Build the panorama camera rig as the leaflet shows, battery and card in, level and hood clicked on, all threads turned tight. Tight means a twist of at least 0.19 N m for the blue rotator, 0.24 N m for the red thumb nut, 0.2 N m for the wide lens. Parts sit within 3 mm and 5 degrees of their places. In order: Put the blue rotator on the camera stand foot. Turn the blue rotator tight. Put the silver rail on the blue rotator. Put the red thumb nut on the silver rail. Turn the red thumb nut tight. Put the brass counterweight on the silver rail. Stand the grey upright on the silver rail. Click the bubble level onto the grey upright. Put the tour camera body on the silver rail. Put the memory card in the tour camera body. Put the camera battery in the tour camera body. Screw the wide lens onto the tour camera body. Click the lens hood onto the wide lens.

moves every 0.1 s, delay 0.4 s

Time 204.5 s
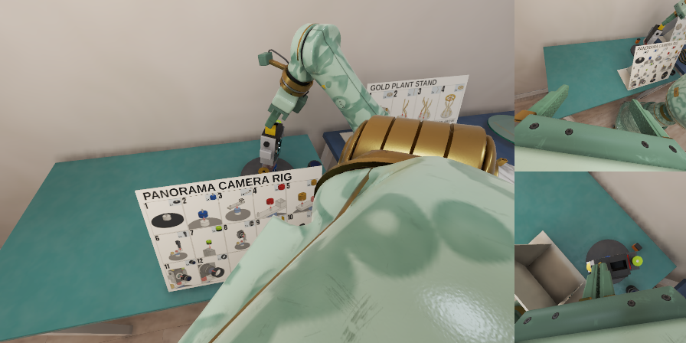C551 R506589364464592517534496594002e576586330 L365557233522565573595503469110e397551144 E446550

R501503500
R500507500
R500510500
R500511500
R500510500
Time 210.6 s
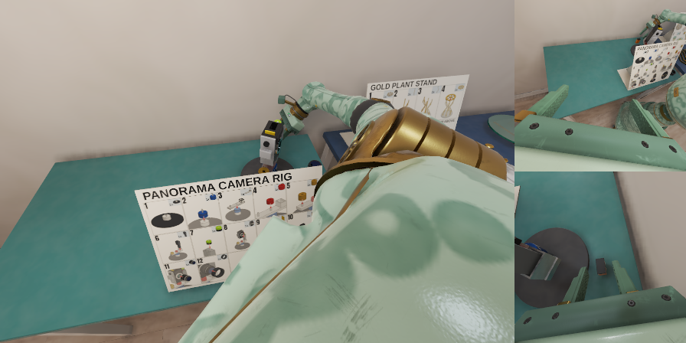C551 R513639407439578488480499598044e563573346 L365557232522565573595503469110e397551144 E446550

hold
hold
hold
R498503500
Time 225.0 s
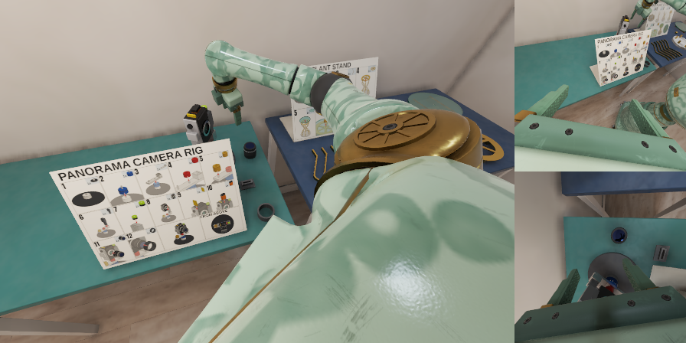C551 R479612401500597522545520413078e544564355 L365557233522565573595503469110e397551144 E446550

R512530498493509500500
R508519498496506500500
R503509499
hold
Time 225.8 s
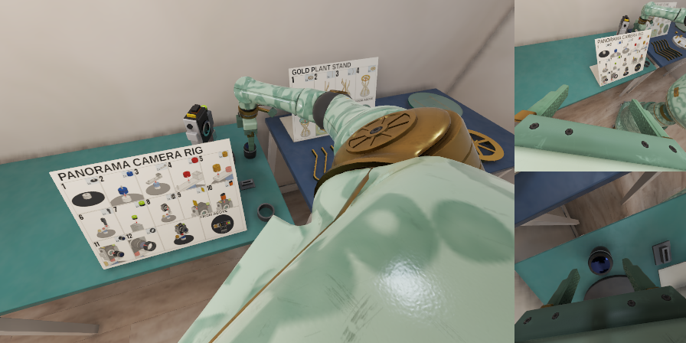C551 R490639401499600500514500401078e543571352 L365557233522565573595503469110e397551144 E446550

hold
R500505500
R499511499
R498520499500500501500
R498525499
R499525500500500501500
R499522500
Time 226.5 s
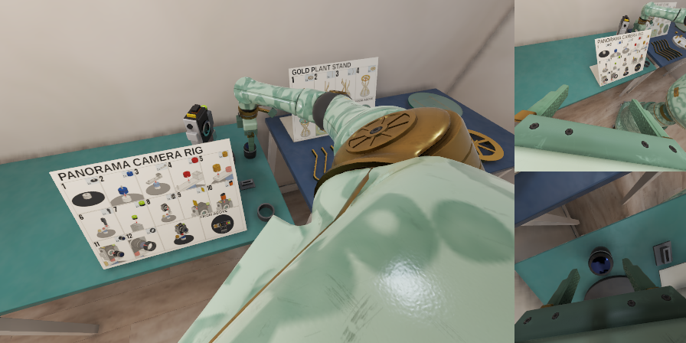C551 R490640401500600500514501401078e543572352 L365557233522565573595503469110e397551144 E446550

R500516500
R500510499
R501504500
R500501500
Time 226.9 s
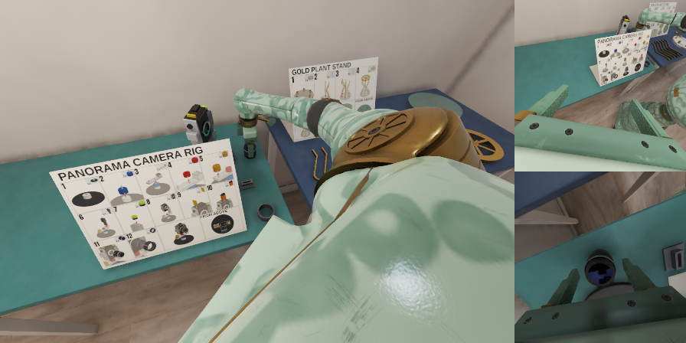C551 R489650401498600500514500401078e539577350 L365557233522565573595503469110e397551144 E446550

hold
R500499499500500500460
R500499500500500500460
R501500500500500500460
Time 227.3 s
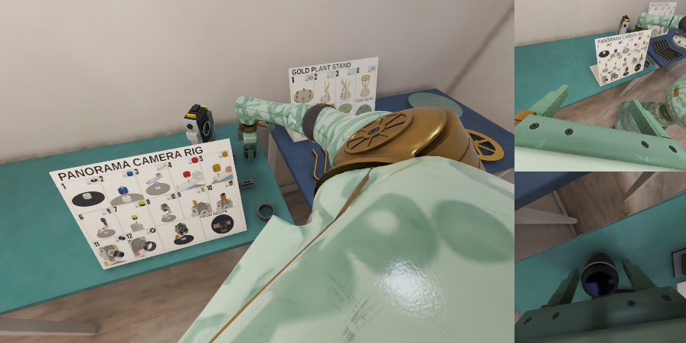C551 R489654401498600500514500401078e538578349 L365557233522565573595503469110e397551144 E446550

R500500500500500500460
R500500500500500500490
R500500500500500500490
R500500500500500500490
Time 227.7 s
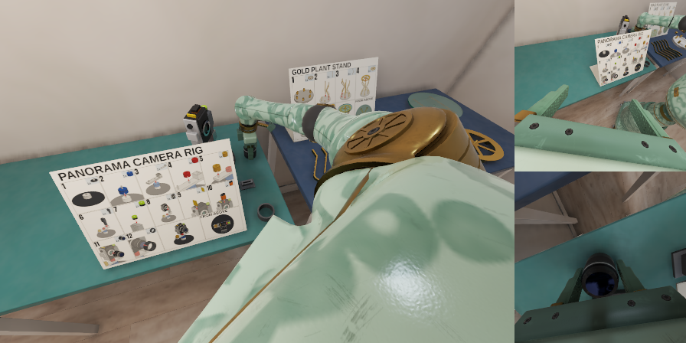C551 R489654401498600500514500401051e537578349 L365557233522565573595503469110e397551144 E446550

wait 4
R500495499
R498490499499501499500
R491480498497503497500
R484473497494505495500
R477465495491506496500
R475461494489507498500
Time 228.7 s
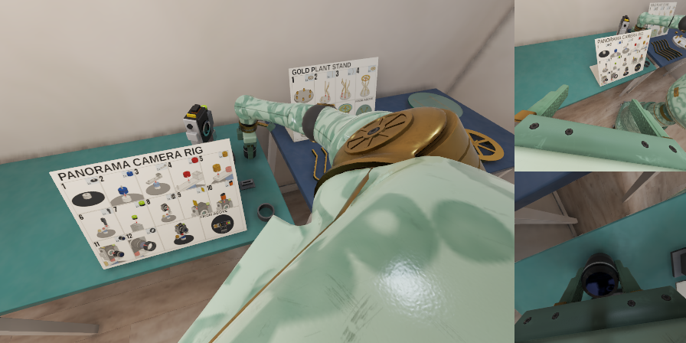C551 R489652401499600500513500401051e538577350 L365557233522565573595503469110e397551144 E446550

R477458494489508503500
R482458495489508509500
R486462496491507514500
R489466496493507517500
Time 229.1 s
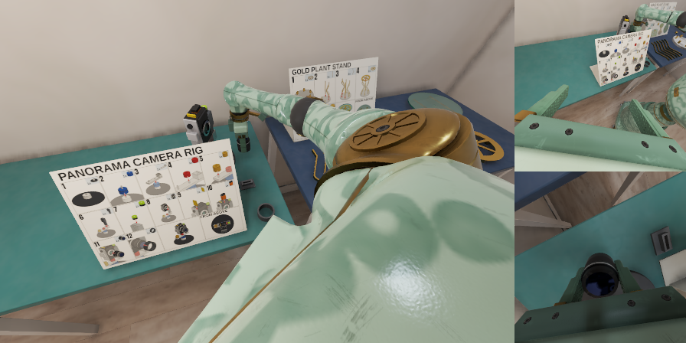C551 R481639399503599488505488401051e527573352 L365557233522565573595503469110e397551144 E446550

R490472496494507518500
R491476496495506519500
R491481496496506520500
R491484496497507520500
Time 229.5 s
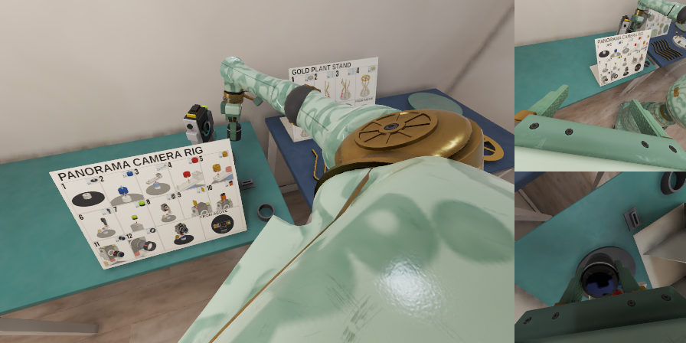C551 R474624397485596476498475403051e529568354 L365557233522565573595503469110e397551144 E446550

R491486495498508520500
R492487495499507519500
R492489495499507519500
R492492496499508519500
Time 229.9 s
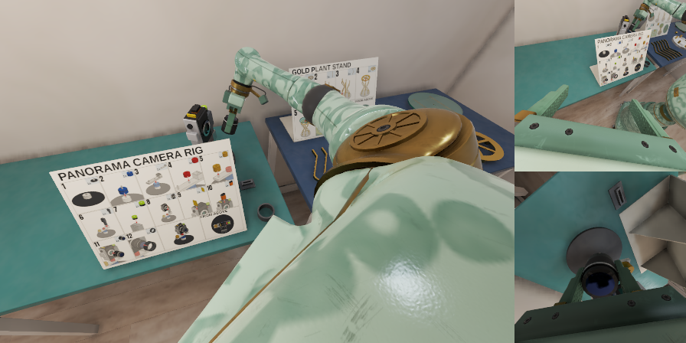C551 R470616395457586473497469405051e540569353 L365557233522565573595503469110e397551144 E446550

R492494495500509520500
R493494495501509519500
R494494495501509519500
R494495495501509519500e520515484
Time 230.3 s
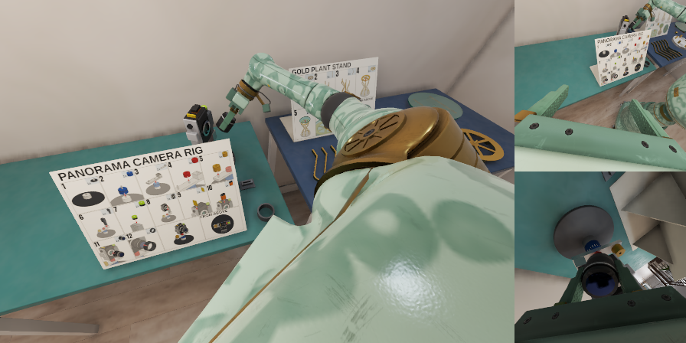C551 R467611393433571478496466406051e551573350 L365557233522565573595503469110e397551144 E446550

R494497495502509518500
R495497495502510518500
R495497494502510518500
R496497495502511517500
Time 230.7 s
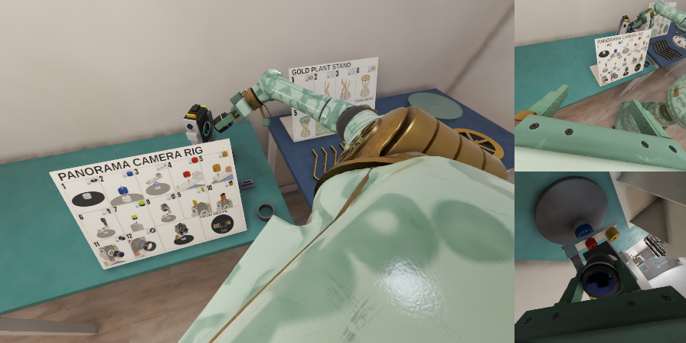C551 R464610392414550489492466406051e560578344 L365557233522565573595503469110e397551144 E446550

R496498495503511517500
R496498495503511517500
R497498495502510516500
R497497496502509514500
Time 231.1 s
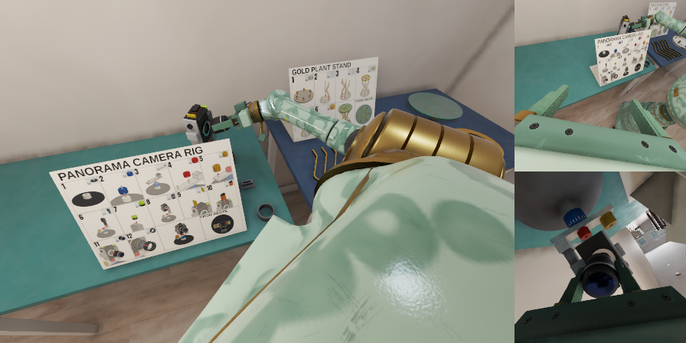C551 R462609390404528503487466407051e564589334 L365557233522565573595503469110e397551144 E446550

R498498497502507510500
R499499498501505506500
R500499499501502503500
hold
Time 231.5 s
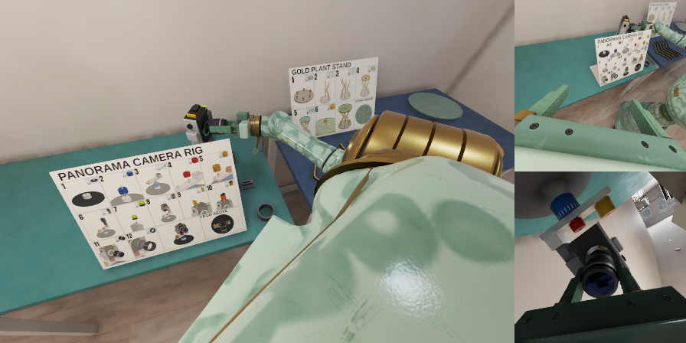C551 R461608388402505518481465408051e561602321 L365557233522565573595503469110e397551144 E446550

hold
hold
hold
hold
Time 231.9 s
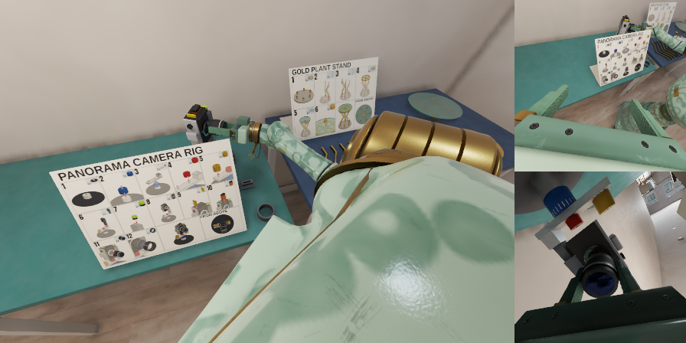C551 R461608388403500523479466409051e559606317 L365557233522565573595503469110e397551144 E446550

hold
R499504499500501501500
R498508499500502501500
R497507499500502501500
R496502501
R495500501
R495499501
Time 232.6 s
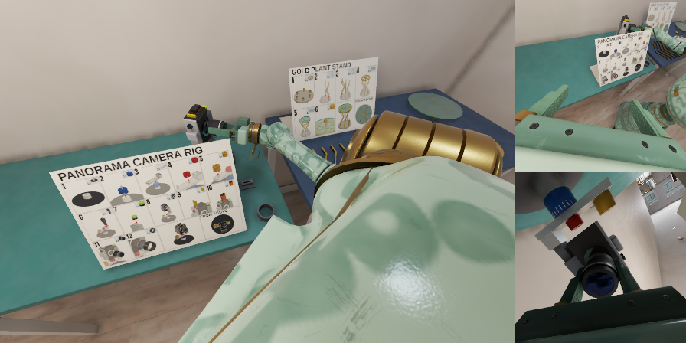C551 R460610388403499524478465409051e557607316 L365557233522565573595503469110e397551144 E446550

R495499501
R495499501
hold
hold
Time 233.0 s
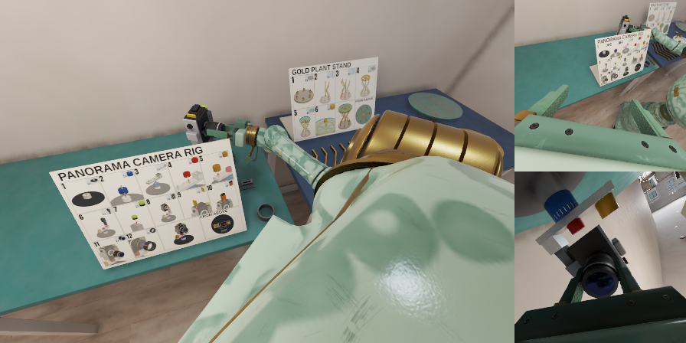C551 R458611388403499525477465409051e555608316 L365557233522565573595503469110e397551144 E446550

hold
hold
R499499500481500505504
R499499500461499510500
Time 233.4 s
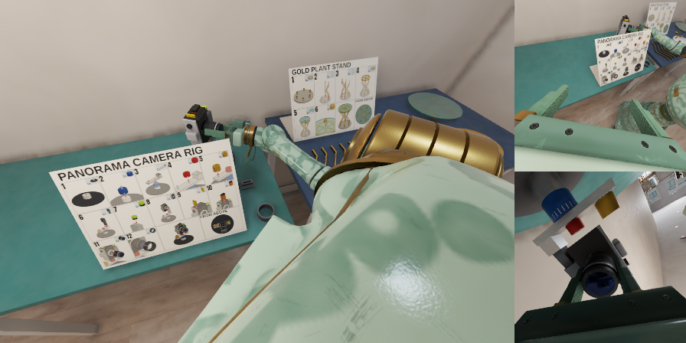C551 R457611389403499525477465409051e554608317 L365557233522565573595503469110e397551144 E446550

R500499499452499513500e512488513
R500499499452499513500
R499499499452499512500e506494507
R499499499452499512500e501498503
R499499499452499512500e500499501
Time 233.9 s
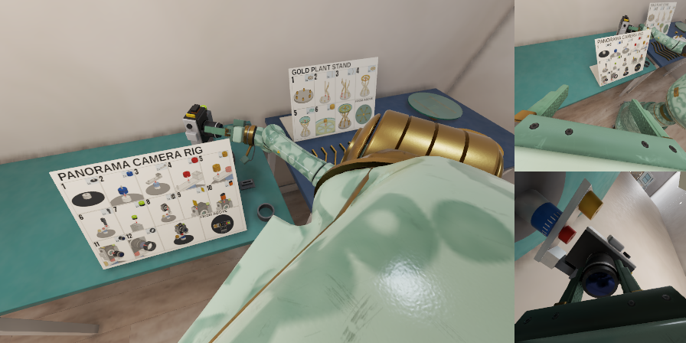C551 R457611389403499524484427433051e557605320 L365557233522565573595503469110e397551144 E446550

R499499499452499512500e499500500
R499499499452499512500e498502498
R500500499454499512500e497503497
R500502500469500507504
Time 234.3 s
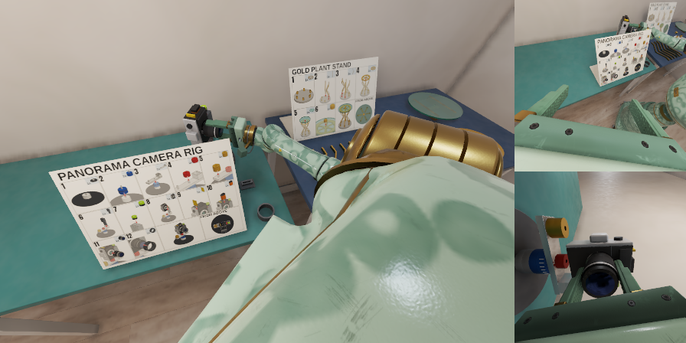C551 R457611389403499524500400496051e559603322 L365557233522565573595503469110e397551144 E446550

hold
hold
R500503500497500500500
hold
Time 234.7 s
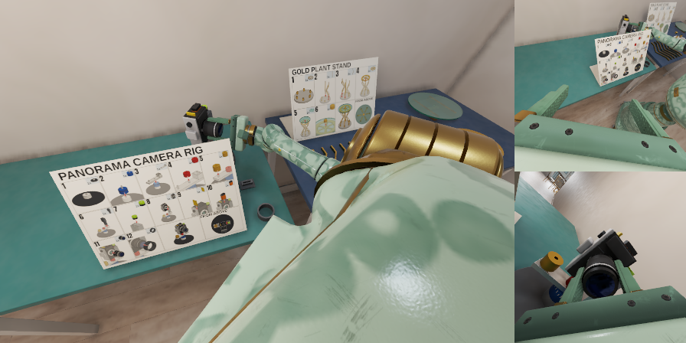C551 R457610389403497523514415550052e558603322 L365557233522565573595503469110e397551144 E446550

hold
R500503501498501499512
hold
hold
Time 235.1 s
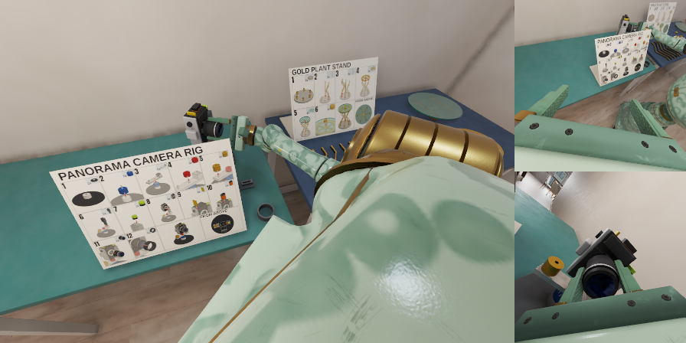C551 R457610389403497523515416551052e558604321 L365557233522565573595503469110e397551144 E446550

R501500499499500500500
R502500499
R506500499
R512499497
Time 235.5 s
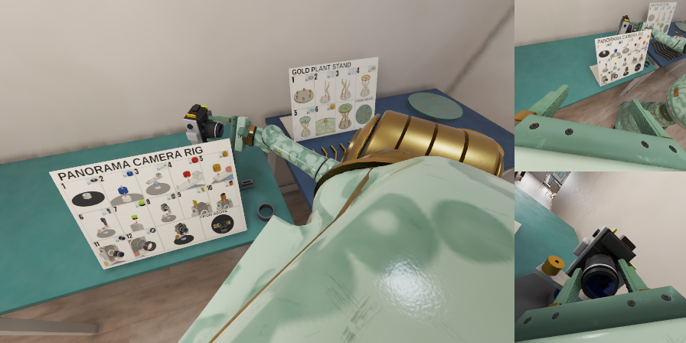C551 R457611389403498524515416553064e558603321 L365557233522565573595503469110e397551144 E446550

R522499494
R531500491e519502483
R538501486501499499500e522503475
R542503481502499498505e527500471
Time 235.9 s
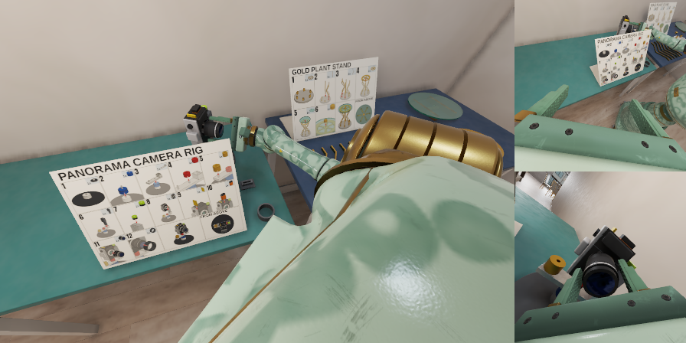C551 R459611388403498524515417553064e561603320 L365557233522565573595503469110e397551144 E446550

R545504475504499498500e531496468
R547505470505498497510e532494465
R547505467506498495500e533490464
R546504466506497493505
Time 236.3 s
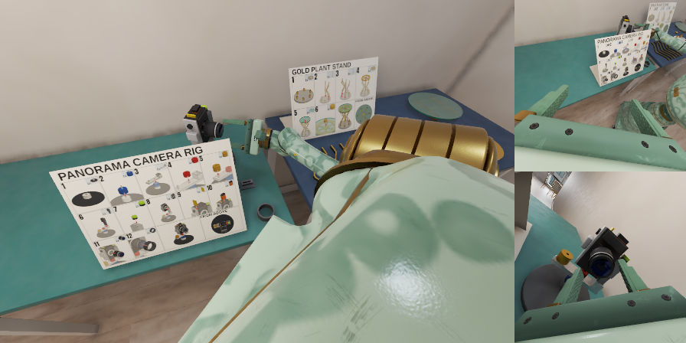C551 R474612383403499523513416552064e571603311 L365557233522565573595503469110e397551144 E446550

R546502465506496490500
R545500465505496487505
R543499465504496485500e532469469
R540500465502496483500e524474465
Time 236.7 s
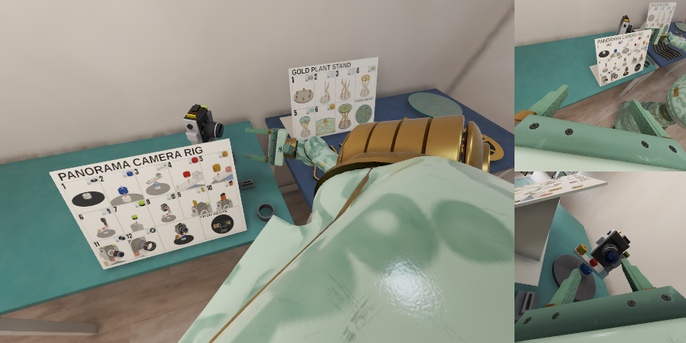C551 R493614370402505521505411545079e585599297 L365557233522565573595503469110e397551144 E446550

R536502466501498481500e516479462
R532505467499501481500e510482460
R526511468496505482500e503487459
R520517470492509484500e496494458
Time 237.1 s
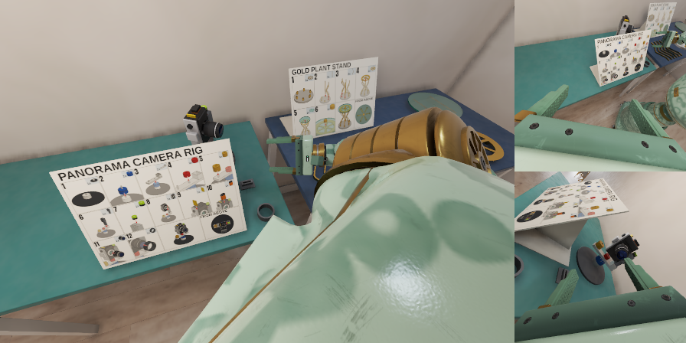C551 R511614355405525517484410540084e598587283 L365557233522565573595503469110e397551144 E446550

R511522472486515489500e485506457
R503527474481521494500e472518455
R494531478475526500500e467523461
R487533483471530505500e469520470
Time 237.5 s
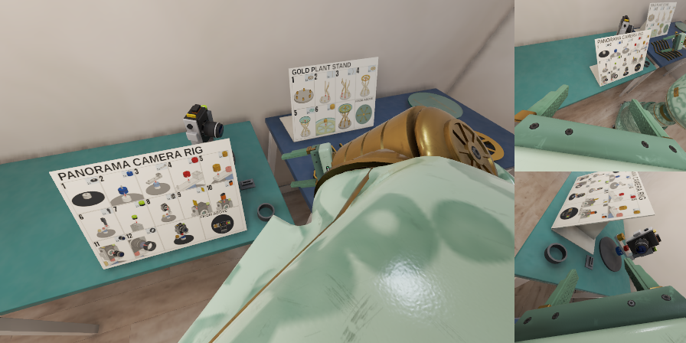C551 R522619342416549521464419547084e600581266 L365557233522565573595503469110e397551144 E446550

R483532487467532510500e471518479
R481529490466533512500
R482526493468531513500
R484521495472527512500e481511492
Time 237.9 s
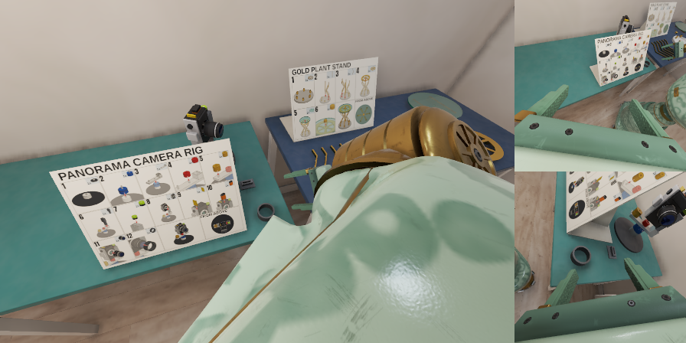C551 R521631333425560530486442580084e588589249 L365557233522565573595503469110e397551144 E446550

R488515497479520509500e486508495
R493509498486513506500e490505497
R497504499493507503500e494503497
R499501499e498501499
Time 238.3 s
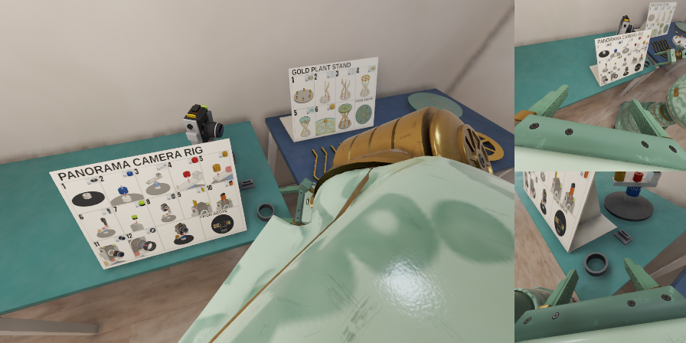C551 R513642330428561534532486594084e578595244 L365557233522565573595503469110e397551144 E446550

hold
hold
hold
hold
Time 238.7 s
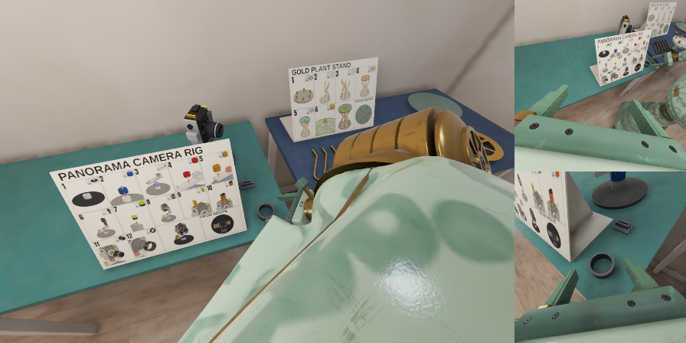C551 R511645329429561535544500590084e575597243 L365557233522565573595503469110e397551144 E446550

hold
R498504501
R495508503
R492513505
R489516507
R489517507
R490515505
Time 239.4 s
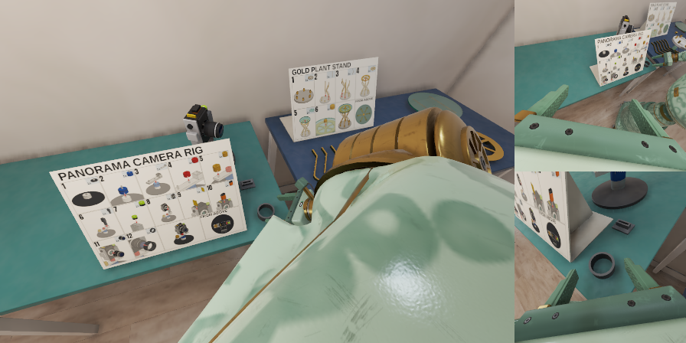C551 R511646329429561535544500590084e574598244 L365557233522565573595503469110e397551144 E446550

R493511503500500500500
R496506502
R498503501
hold
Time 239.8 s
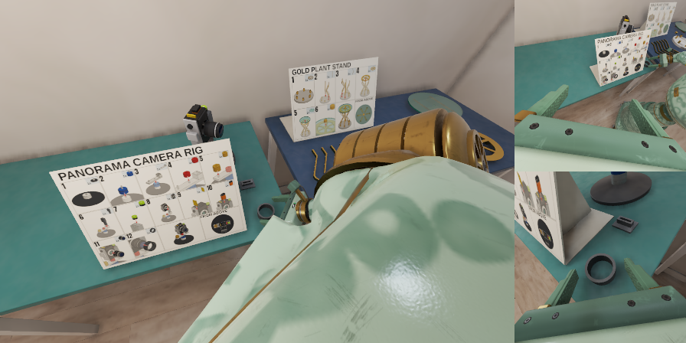C551 R506652332429561535544500590084e570602247 L365557233522565573595503469110e397551144 E446550

hold
R501499500500500500460
R501499500500500500460
R500500500500500500460
